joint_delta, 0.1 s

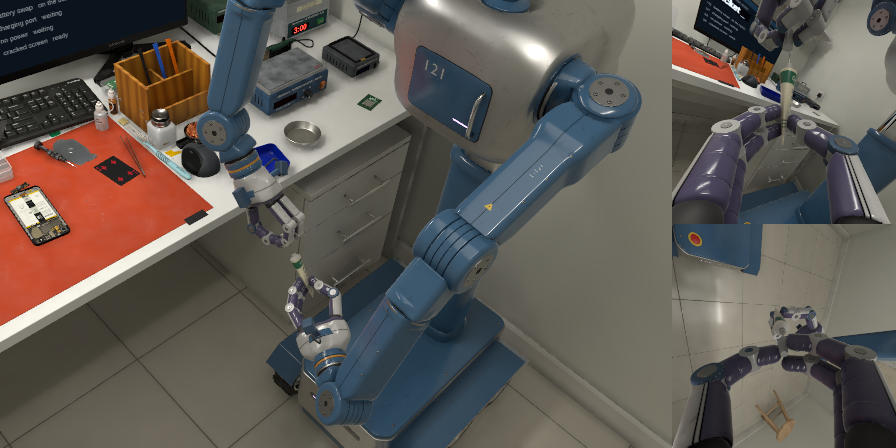R joints 129 0 113 66 -43 -163, 458 -79 920, -8 62 -78, -18 76 62, 1, tips 0 -11 130, 12 10 132, -12 5 129. L joints 73 -4 45 69 -104 -38, 444 -23 843, -49 -87 8, -76 47 45, 2, tips 0 10 145, 12 -10 147, -12 -7 147. Torso joints 765. Camera 1042 473 1804, -56 -43 -71, -69 71 12

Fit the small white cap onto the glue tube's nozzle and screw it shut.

R490487502532501487499t500505497i500492495m500498499 L499500499500500501498t500485493i500515493m500510496
